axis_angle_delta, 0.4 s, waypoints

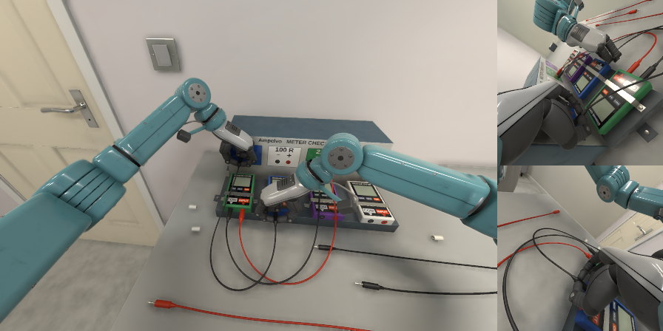R 481 -26 33, -1 0 -100, 1 100 0, 0, tips 19 35 106, 19 56 108, 7 45 63. L 626 77 84, 13 0 -99, 4 100 0, 0, tips 19 -36 106, 19 -57 109, 6 -44 63. Base. Head 6 38. Camera 193 9 423, 79 8 -61, 10 -100 0

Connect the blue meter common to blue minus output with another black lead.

right position: 0.2 -0.2 0.0; rotation: -0.15 0.30 0.94 0.7; gripper: 0.6; thumb: 0.0 -0.5 0.1; index: 0.0 0.5 -0.1; middle: 0.0 0.0 0.1
left position: 0.1 0.1 -0.1; rotation: 0.18 0.80 0.58 0.2; gripper: 0.5; thumb: 0.1 0.5 0.0; index: -0.1 -0.5 0.0; middle: 0.0 0.0 0.1
base: 0.0 0.0 0.0
